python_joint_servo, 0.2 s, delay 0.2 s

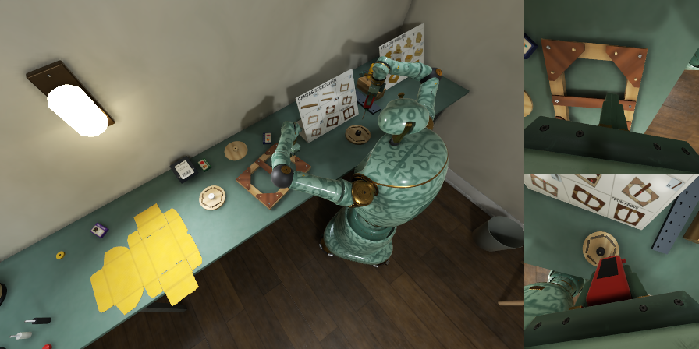R joints 125 75 -84 126 -122 138 -17, 386 -332 1030, 0 -1 -100, 32 -95 1, 42. L joints 127 40 -114 105 -102 93 -65, 512 188 932, 0 0 -100, -99 12 0, 0. Torso joints 221. Base. Camera 20 752 1999, 42 -30 -86, -70 -71 -9
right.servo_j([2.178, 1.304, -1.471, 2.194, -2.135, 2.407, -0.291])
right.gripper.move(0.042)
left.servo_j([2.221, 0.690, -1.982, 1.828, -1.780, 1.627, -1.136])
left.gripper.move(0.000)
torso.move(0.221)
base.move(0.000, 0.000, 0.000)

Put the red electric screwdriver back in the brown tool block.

right.servo_j([2.180, 1.299, -1.470, 2.192, -2.135, 2.411, -0.289])
right.gripper.move(0.032)
left.servo_j([2.221, 0.693, -1.983, 1.828, -1.780, 1.626, -1.138])
base.move(-0.007, -0.071, -0.025)
